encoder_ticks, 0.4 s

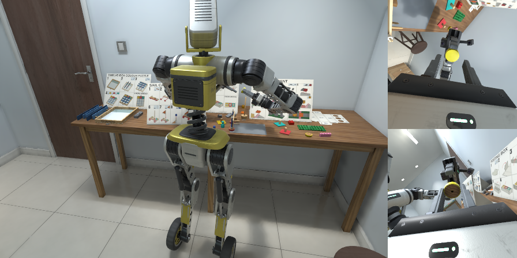R joints 44 37 -67 64 3 78 -92, 470 -97 246, -1 91 42, 87 22 -45, 37. L joints 45 19 -41 91 -89 67 72, 470 -51 269, 0 -91 -42, 50 -37 78, 52. Torso joints 458. Base. Camera -889 -400 643, 81 40 -44, 43 -90 -3
2543,2467,1280,2782,2087,2936,1007,37,2555,2269,1585,3083,1031,2806,2869,52,458,0,0,2048

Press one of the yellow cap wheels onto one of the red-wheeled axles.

2544,2470,1280,2784,2085,2934,1007,27,2555,2264,1582,3079,1028,2803,2869,52,458,0,0,2048
